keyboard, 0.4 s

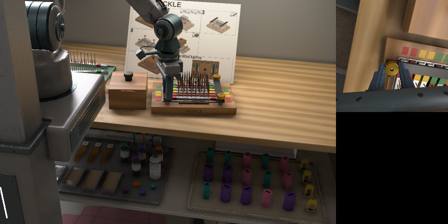R 11 649 1263, 1 100 0, -27 0 96, 26. Base. Camera 716, 1 49 87, 100 -2 0

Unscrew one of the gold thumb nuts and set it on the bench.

> w1 q52 x25
